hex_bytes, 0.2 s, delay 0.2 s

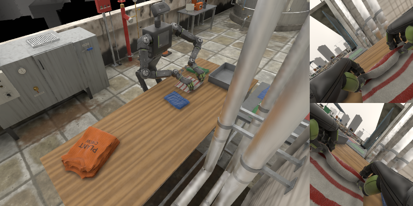R 322 1072 1339, 38 89 -24, 73 -45 -52, 4, tips 17 43 121, 22 63 126, 4 61 126, -13 56 122, -28 56 109. L 436 1065 1455, 22 89 -40, -51 46 73, 2, tips 18 -44 122, 23 -62 126, 3 -60 125, -13 -55 122, -28 -56 110. Base. Camera 1113, -3 68 73, 100 4 0

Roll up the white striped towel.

8117B67DA6DE7CF7E3FFF8008008007F97EF7FB80080080080080080080080080080C8447DB9237D5825FFF800800800800800800800800800800800800800800800800800800
